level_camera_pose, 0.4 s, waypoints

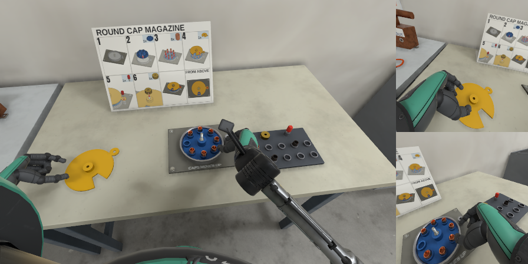R 77 454 328, -48 76 45, 69 0 73, 14, tips 15 27 124, 15 68 126, 6 43 72, -10 40 65, -22 40 58. L -391 469 253, 61 70 37, 52 -1 -85, 27, tips 15 -18 125, 15 -76 126, 6 -43 74, -10 -40 66, -21 -39 60. Base. Head 13 49. Camera 533, -1 77 63, 100 1 0
R519614332452576545569500573014t500500500i500500500m500500500r500500500l500500500 L402617313561570537552499415027t500500500i500500500m500500500r500500500l500500500 B500500500 E500500

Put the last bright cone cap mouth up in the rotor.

R546610330481592535588500548014i499500500m500500501l501499502
